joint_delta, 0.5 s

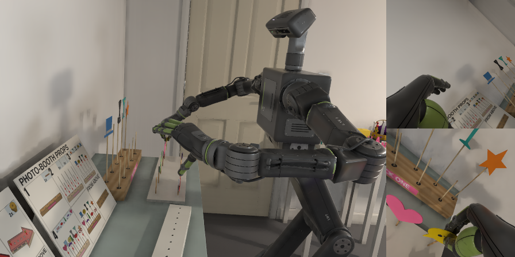R joints 33 80 -54 100 52 -36 37, 475 -449 885, 6 -2 -100, 100 -4 6, 0, tips 15 41 124, 24 52 125, 6 54 125, -9 41 58, -21 40 53. L joints -28 73 30 90 163 -54 -88, 446 422 1107, 55 -56 -62, -44 44 -79, 96, tips 15 12 123, 21 -106 124, 4 -106 125, -13 -107 122, -28 -104 102. Torso joints 469. Base. Camera 452 1234 1371, -6 -97 -24, -100 5 8

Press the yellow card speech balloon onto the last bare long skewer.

R592552573562640355423501t502512496i498494497m500494497r499501499l500502498 B500500500
